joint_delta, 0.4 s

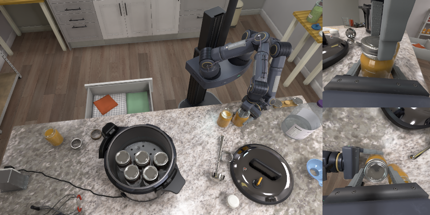R joints -51 71 -95 95 57 79 124, 484 -222 128, 0 0 -100, 21 -98 0, 70. L joints -29 73 -12 82 100 60 33, 483 -230 57, -2 -97 -24, -100 2 0, 77. Torso joints 583. Base. Camera 815 -1002 1168, -49 28 -82, 51 86 -1

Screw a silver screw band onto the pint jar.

R504510495499511506565491 L501496507513522488483490 B500500500
